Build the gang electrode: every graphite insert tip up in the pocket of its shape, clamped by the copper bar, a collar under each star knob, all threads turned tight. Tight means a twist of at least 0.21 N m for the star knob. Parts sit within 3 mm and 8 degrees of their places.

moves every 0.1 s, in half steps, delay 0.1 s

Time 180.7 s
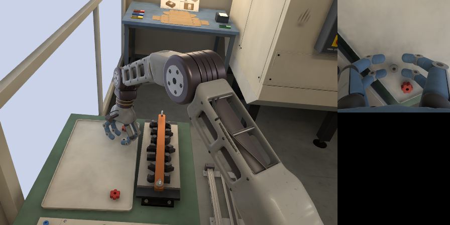C534 R470668446493599488413500548032t518476631i518524631m482524631r482476631e521565382

R502512501500496500500
R502520501500496500500
R502524501500496500500
R500522500
R500516500
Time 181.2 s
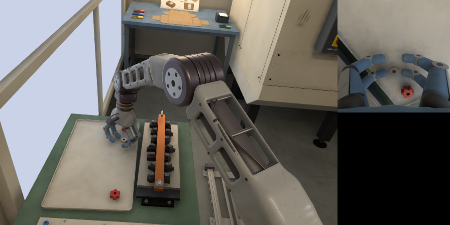C534 R470672446493599488411500546032t518476631i518524631m482524631r482476631e520567383

hold
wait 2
Rt500504500i500496500m500497501r500503501
Rt500506500i500495500m500495501r500504501
Rt500505500i500495500r500504501
Rt500503500i500495500m500495500r500505500
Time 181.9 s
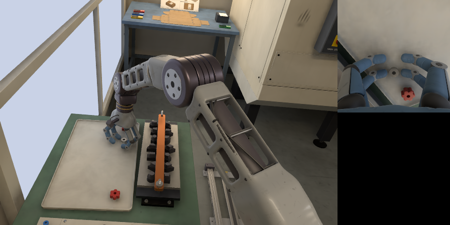C534 R470673446494599488411500546026t518479631i518521631m482522630r482478630e520568383

Rt500502500i500495500m500495500r500505500
Rt500502500
Rt500503500m500500501r500500501
Rt500499499i500499499m500499500r500501500
Rt500500499i500496498m500496499r500504499
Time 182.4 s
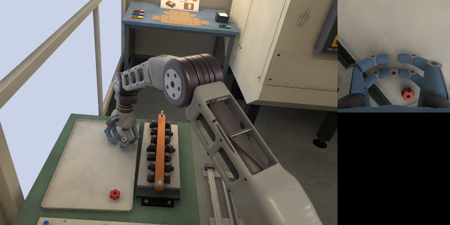C534 R470673446494599488411500546016t518483631i518515631m482517630r482483630e520568383

Rt500502498i500493497m500493497r500507497
Rt500504498i500493497m500492497r500508497
hold
Rt500501499m500493497r500507497
hold
R500500500
R500496500
R500490500
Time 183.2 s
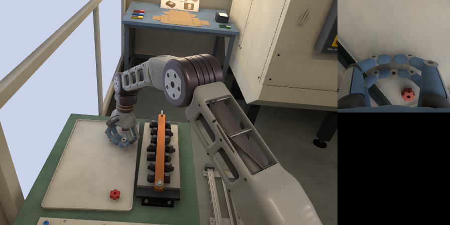C534 R470673446494599488411500546005t518486628i518508627m482516629r482484629e520568383

R500480500t500499502i500507503m500499501r500502501
R500462500t500499503i500507504
R500440500i500506503m500498501r500503501
R508420507
R523408518m500496500r500504500
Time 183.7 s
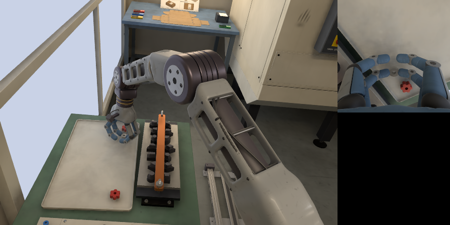C534 R470665446493599488411500546012t518485631i518514630m482517631r482483631e521564382

R543418533m500496499r500504499
R563442547499502502500m500495499
R576468562m500495498r500505498
R583486566500504500500r500505497
R582498564m500495497
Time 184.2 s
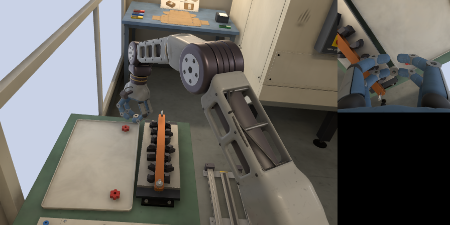C534 R483648456492599488412499547013t518485631i518514630m482516632r482484632e530559383

R579502560r500506497
R569506554500502500500m500494497r500506497
R557508545m500494497
R541510532m500494496r500506496
R527512520
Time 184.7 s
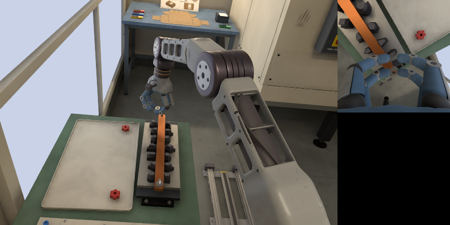C534 R502648471492599488413499549013t518485631i518514630m482516632r482484632e539567392

R511510509501502498500m500493496r500507496
R505508504
R500508500500500500500
R500506500
R500504500m500492496r500508496
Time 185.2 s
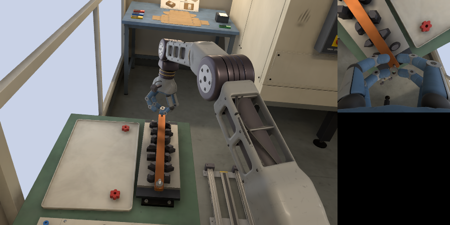C534 R505651474493599488413499549013t518485631i518514630m482516631r482484631e540570394

hold
hold
hold
R499502502
R501504503m500491496r500509496
R501506503
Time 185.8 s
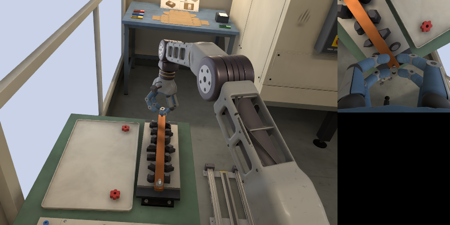C534 R505651474493599488413499549013t518485631i518514630m482516631r482484631e540570394

R502506501
R500508500
R500510500
R500514500m500490496r500510496
R500518500
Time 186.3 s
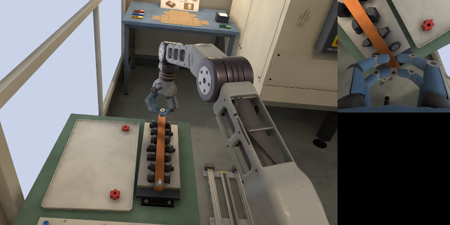C534 R505653474493599488413499549013t518485631i518514630m482516631r482484631e540571395

R500520500
R500520500
R500514500r500510495
R500510500
R500506500m500489495
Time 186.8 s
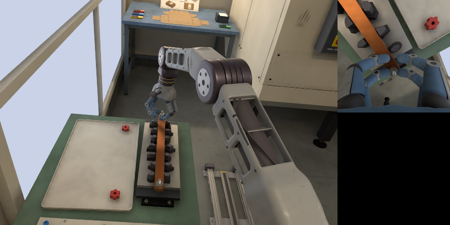C534 R505658474493599488413499549013t518485631i518514630m482516631r482484631e540573395

Rr500511495
R500502500
hold
Rr500511494
Rm500489494
hold
Rt500497500i500504501m500492495r500508495
Rt500493500i500507500m500496495r500504495
Rt500491500i500509500m500500496r500500496
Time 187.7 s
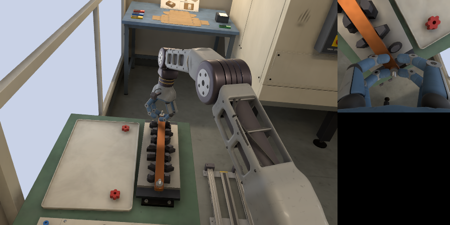C534 R505659474493599488413499549014t518485631i518515631m482516631r482484631e540573395

Rm500502497r500498497
Rm500503498r500497498
Rm500503499r500497499
Rm500504501r500496501
Rm500505503r500495503
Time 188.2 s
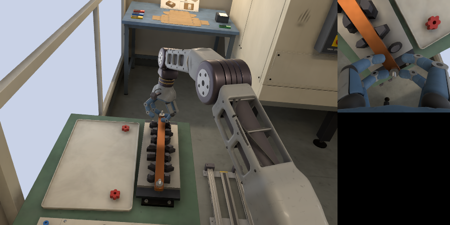C534 R505659474493599488413499549031t518476631i518524631m482518627r482482627e540573395

Rm500504503r500496503
hold
hold
R500498500m500501501r500499501
R500490500
R500478500
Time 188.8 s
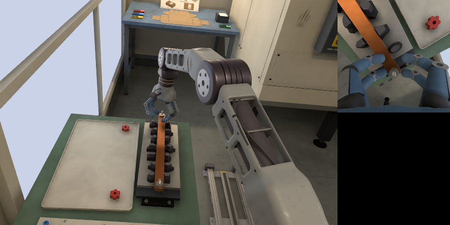C534 R505659474493599488413499549032t518476631i518524631m482523630r482477630e540573395

R488464497501496498500
R466450493503484497500
R436450487508470497500
R409466480510458496500
R395492476510452496500t500504500i500497500m500497500r500503500
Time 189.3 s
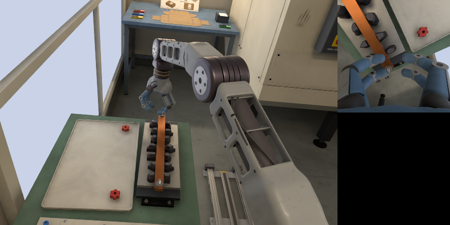C534 R499649473495599490408499539032t518476631i518524631m482524631r482476631e536570393

R397514477512452498500t500502499i500498499m500497499r500503499
R411532481512458498500t500504498i500494498m500494498r500506498
R433552485509468499500t500501500i500498500m500498500r500502500
R456566491504478500500t501500500i500498500m500498500r500502500
R478566495502488501500t500499501i500501501m500500501r500500501
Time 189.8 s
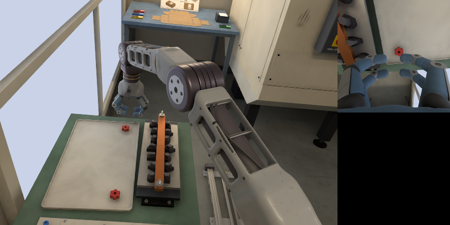C534 R475654467500600499400500502024t518479630i518520629m482520630r482480630e522575388

R488558497502496501500i500500501
R496542498t500502499i500496499m500496499r500504499
R498526499t500501500i500500501m500501500r500499500
R500512500t500501500i500501500m500501500r500499500
hold
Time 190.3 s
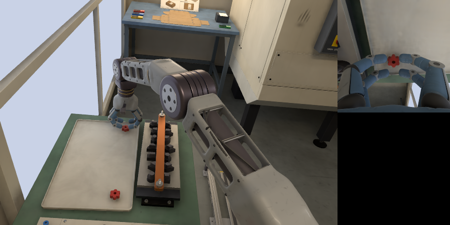C534 R472667467500600500400500496022t519480630i518518630m482518630r482482630e519580389

R502502501i500501500
hold
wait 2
R500504500
R500510500
R500518500
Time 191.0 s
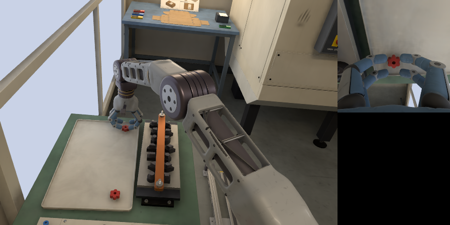C534 R472668467500600500400500496024t518480630i518520630m482520630r482480630e519581389

R500522500
R500520500
R500514500t500502500i500498500m500499500r500501500
Rt500505500i500495500m500495500r500504500
Rt500505500
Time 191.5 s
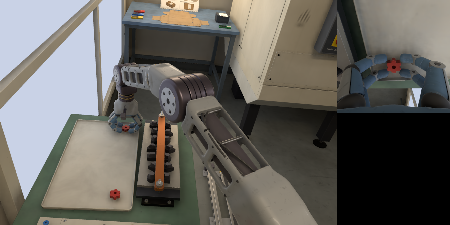C534 R472672467500600500400500496024t518480630i518520630m482520630r482480630e519583390

Rt500504500i500495500r500504500
Rt500503500i500495500m500495500r500504500
Ri500495500r500504500
Rt500503500i500495500m500496500r500504500
Rt500503500i500495500m500495500r500504500
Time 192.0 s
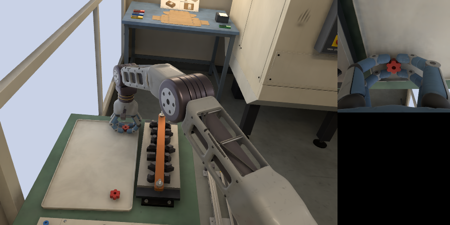C534 R472672467500600500400500496011t518486630i518513631m482514630r482485630e519583390

Rt500504500i500495500r500504500
Rt500504500i500495500m500495500r500504500
Rt500501500i500499500m500495500r500505500
Rt500502498i500496497m500496498r500504498
Rt500506495i500488492m500489493r500511493
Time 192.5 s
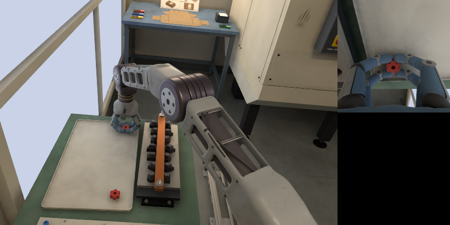C534 R472672467500600500400500496002t519490631i518508631m482508631r482490631e519583390

Rt500509494i500486490m500487490r500513491
R500498500t500508495i500487492
R500488500t500507496i500489493m500489493
R500470500
R502444501
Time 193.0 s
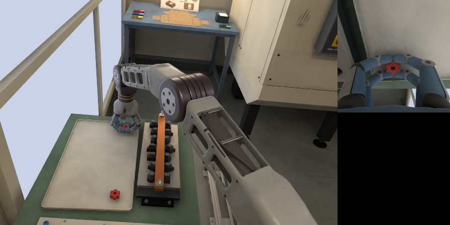C534 R472671467500600500400500496000t519491629i518505629m482506629r482492629e519583390

R506422502500494500500
R519412508500474500500
R532420511500456500500
R544440514500444500500
R547460513498438499500t500508495i500487492m500488492r500513492
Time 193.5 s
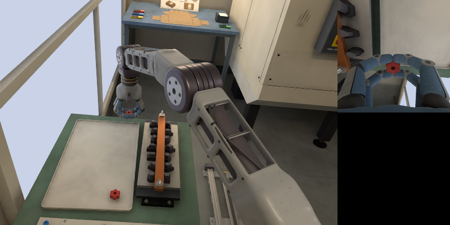C534 R474655468500600500401500484000t519491629i518505629m482506629r482492629e522574388

R550480514498434499500t500509494i500486491m500486491r500515490
R548488515500434500500t500510493i500484489m500484489r500517489
R550494516500434500500
R548498515500434500500
R550500516500434500500
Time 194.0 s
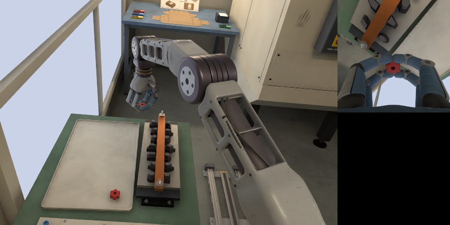C534 R488647472500600500429500429000t519492629i518505629m482506629r482493629e529568389

R550500516500434500500
R550502516500434500500
R549504513501436498500
R545506512501440498500
R540506512500446500500
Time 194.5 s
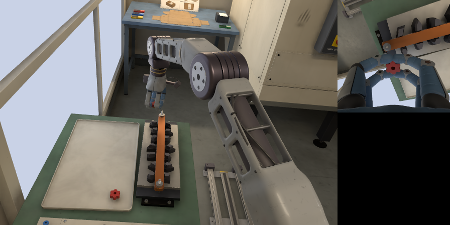C534 R501647476501600500481500402000t519492629i518505629m482506629r482493629e536566391

R529510510500462500500
R516510504500478500500
R506510502t499508495i500487492m500487492r500514491
R502508501t499506496i500490494m500490494r500511493
R500508500500500500500
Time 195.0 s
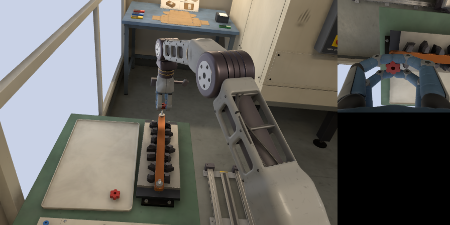C534 R508650478501600500511500401000t519492629i518505629m482506629r482493629e539567392

Rr500511494
R500502500
hold
hold
R500502500
R501506498
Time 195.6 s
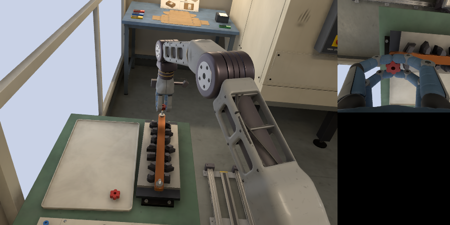C534 R508651478501600500511500401000t518491629i518505629m482507629r482492629e539567392

R501508498
R501506498
R500508500
R500510500
R500512500
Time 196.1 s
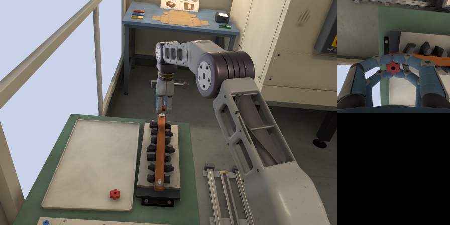C534 R508652478501600500511500401000t518491629i518505629m482507629r482492629e539567392

R500512500
R500510500
R500508500502500501500
R500504500
R500504500
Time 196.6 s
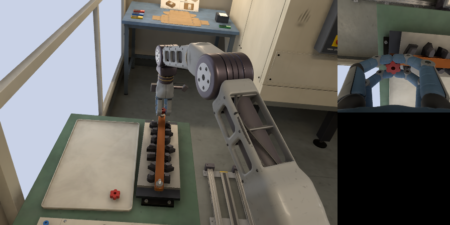C534 R508655478501600500511500401000t518491629i518505629m482507629r482492629e539568392

R500500500500508500500t501508496i500489494m500488493r500512492
R500502500500518500500t501507496i500490494m500489493r500511493
R500502500500538500500
R502502501500560500500
R502504501500588500500t499508495i500488493m500487492r500513492
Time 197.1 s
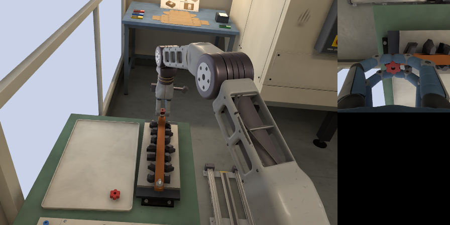C534 R508656478500600501497501400000t519491629i518505629m482507629r482493629e539568392

R502506501500608500500t499509494i500486491m500485490r500514490
R500506500500620500500t500510494i500485490m500483489r500516489
R501504498497622501500
R501504498499624502500t500510494
R503504499500624500500
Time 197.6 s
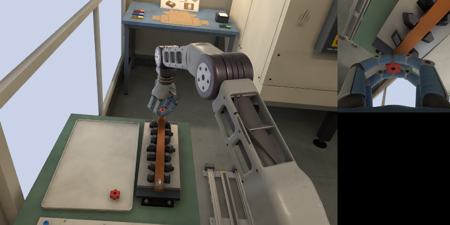C534 R507656478500600500417500444000t519492629i518505629m482506629r482493628e539568393

R503504499500622500500
R501504498498622499500
R501504498500622500500
R501504498500624500500
R501504498499624502500
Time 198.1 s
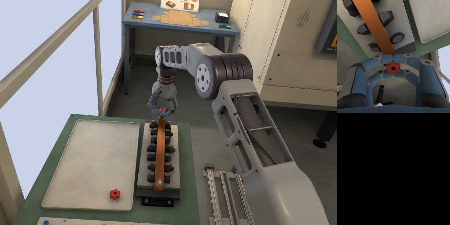C534 R507656478500600500412500548000t518492629i518505629m482507629r482493628e539568393

R501504498499622502500
R501504498500622500500
R499504497500622500500
R498504499500622500500
R498504499500624500500
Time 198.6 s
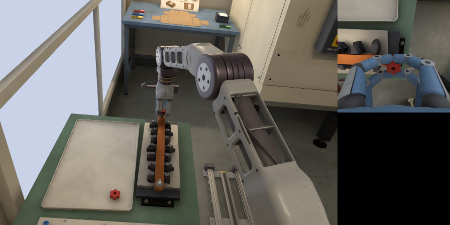C534 R507656478500600501504499600000t518492629i518505629m482507629r482493628e539568393

R498504499500624500500
R498504499500622500500
R496504498500622500500
R496504498500622500500
R498504499500622500500
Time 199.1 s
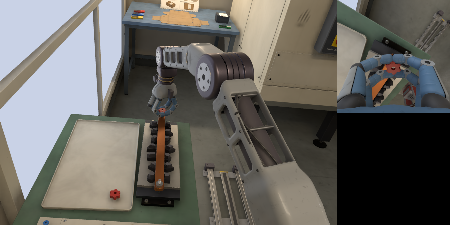C534 R508656478500600501591500542000t518492629i518505629m482507629r482493628e539568393

R497504501500622500500
R497504501500624500500
R497504501500620500500
R497504501500596500500
R497504501500568500500
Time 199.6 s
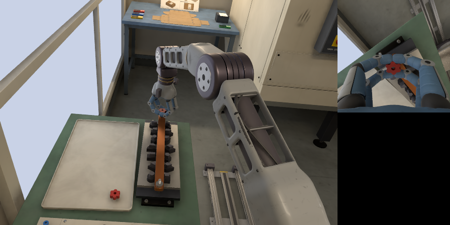C534 R508656478500600501579500438000t518492629i518505629m482507629r482493628e539568393

R497504501500538500500
hold
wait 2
R497502501t500505497i500492496m500491495r500508496
R497502501500498500500t500500499i500499500m500499500r500501500
R497500501500496500500t500499500i500499500m500499500r500499500
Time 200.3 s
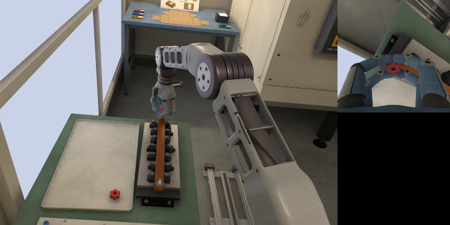C534 R508656478501600501555501416000t518492629i518505629m482507629r482493628e539568392

R499500502500494500500i500500499m500500499
R499502502500492500500t500499499i500500499m500500499r500500499
R497500501500488500500i500500499r500500499
R497500501500476500500t500495500i500504499m500505500r500496499
R499498502500460500500t500489503i500511500m500511501r500490501
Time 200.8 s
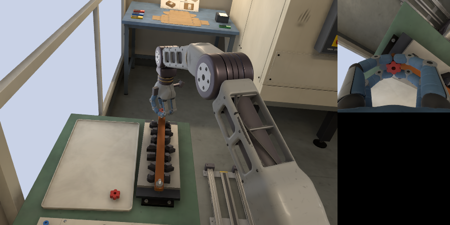C534 R508656478501600501559500419002t518490628i518508629m482509629r482491629e539568393

R499500502500426500500t500486502i500514500m500514501r500486501
R500500500500396500500t500491501i500514501m500514501r500491502
R500500500500382500500t500499500i500506501m500508501r500496501
R500498500500378500500i500500501m500500501r500500501
R498500499500378500500i500497501
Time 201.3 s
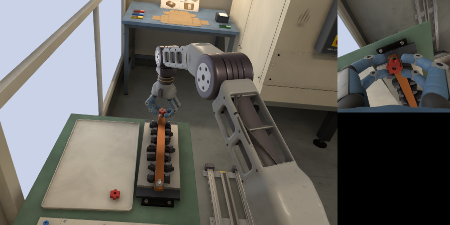C534 R507656478500600501597500478030t518477630i518523630m482524630r482479630e539568393

R499500497500378500500m500496500
R501500498500378500500
R500500500500378500500
R500500500500378500500
R500500500500378500500
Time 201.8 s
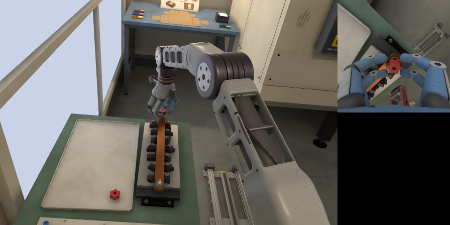C534 R507656478500600501564499577025t518479631i518521631m482521630r482479631e539568392

R500500500500378500500
R500502500500378500500
R500500500500378500500
R500500500500378500500
R500500500500378500500
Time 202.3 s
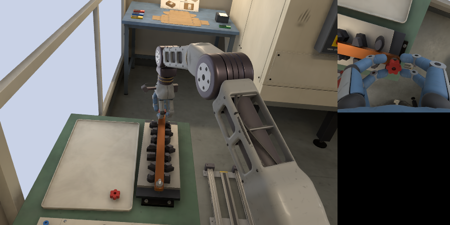C534 R507656478500600501470499596025t518479631i518521631m482520630r482479631e539568393

R500500500500378500500
R502500501500378500500
R502500501500378500500
R500500500500378500500
R500500500500378500500t500501500i500498500m500498500r500502500
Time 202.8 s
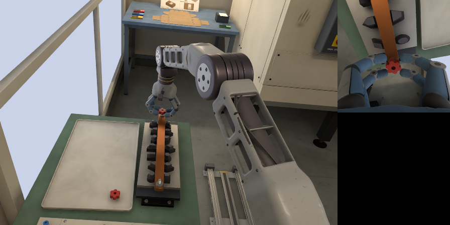C534 R507656478500600500400500506025t518479631i518521631m482520630r482479631e539568393

R500500500500378500500t500504500i500495500m500495500r500505500
R500500500500382500500i500495500
R500500500500408500500t500504500i500495500m500495500r500505500
R500500500500438500500t500503500i500495500m500495500r500505500
R500500500t500503500i500495500m500495500r500505500
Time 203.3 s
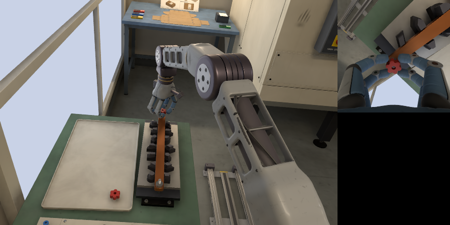C534 R507656478500600500438500422018t518483631i518516631m482516630r482483631e539569393

R500500500502500501500t500503500i500495500m500495500r500505500
R500500500500528500500t500504500i500495500m500495500r500505500
R500500500500552500500t500504500i500495500m500495500r500505500
R500502500500582500500t500504500i500494500m500500499r500505500
R500502500500606500500t500499500m500501500r500505500
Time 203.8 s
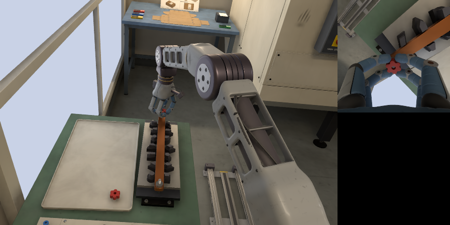C534 R507656478500600500438500422006t518488631i518510631m482510631r482490631e539568393

R500504500500618500500t500502498i500495497m500495497r500504497
R498502499500620500500t500507495i500490492m500486493r500510493
R498502499498620499500t500513492i500484487m500480487r500516488
R500500500498620499500t500512492i500484488m500480487r500517488
R501500498500620500500
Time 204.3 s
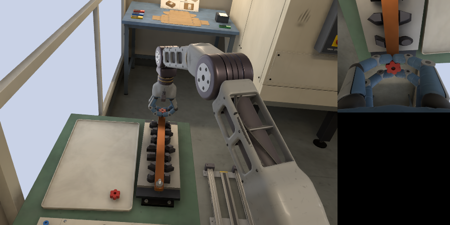C534 R507656478500600500401500512000t518490630i518505629m482508630r482494629e539569393

R501498498500620500500i500486490
R498498499500622500500m500482489
R498498499500622500500r500515490
R498498499500620500500
R498498499500620500500
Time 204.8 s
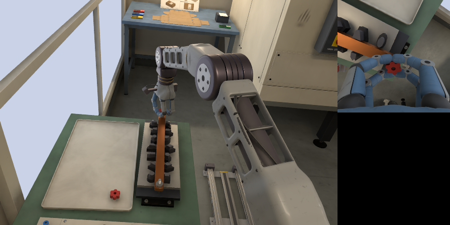C534 R508656478500600500465500594000t518491629i518504629m482508629r482495629e539569393

R498498499500620500500
R498498499500620500500
R498498499500620500500
R498498499500622500500
R498498499500622500500
